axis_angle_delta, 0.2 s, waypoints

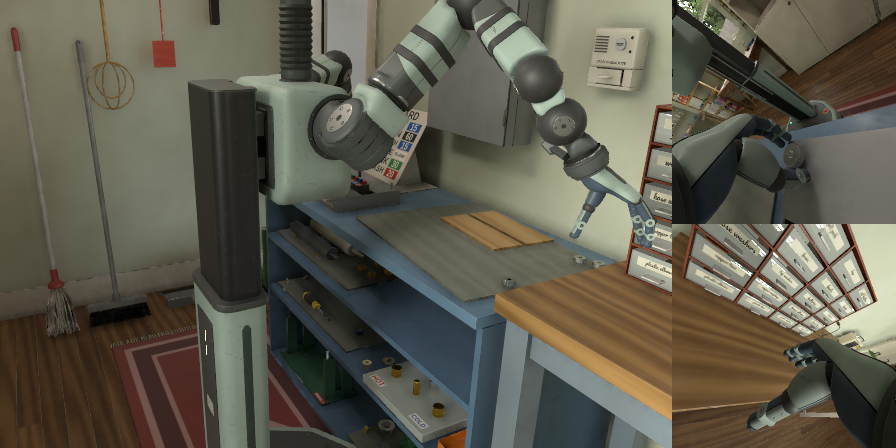R 343 -537 248, 0 0 -100, 77 -64 0, 81, tips 13 -10 103, 18 89 104, 3 90 105, -11 90 102. L 383 409 67, 0 -2 -100, 80 60 -1, 44, tips 14 -11 104, 20 -67 105, 5 -67 105, -8 -34 53. Base. Camera -446 -1083 566, 45 83 -33, 88 -48 1

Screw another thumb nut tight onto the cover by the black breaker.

right position: 0.0 0.0 0.0
left position: 0.0 0.0 0.0; gripper: 4.3; thumb: -0.1 0.0 0.0; index: 0.0 0.0 0.0; middle: 0.0 0.0 0.0; ring: 0.0 0.0 0.2
base: 0.0 0.0 0.0
